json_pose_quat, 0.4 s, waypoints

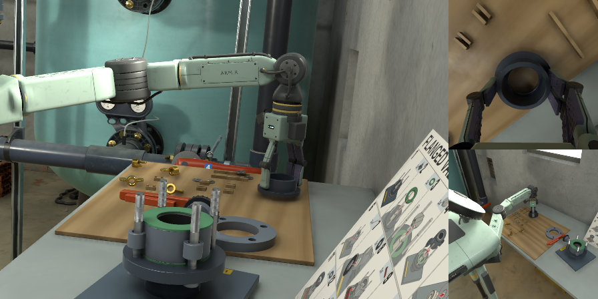R 842 240 47, 0 0 -100, 71 70 0, 76. Base. Camera 827 -1082 376, -9 98 -20, 99 10 8
{"arm": {"position": [0.842, 0.240, 0.047], "rotation": [0.001, 0.386, 0.923, 0.001], "gripper": 0.076}, "base": [0.000, 0.000, 0.000]}

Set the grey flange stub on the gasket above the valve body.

{"arm": {"position": [0.812, 0.120, 0.120], "rotation": [-0.001, 0.483, 0.876, -0.002], "gripper": 0.068}}
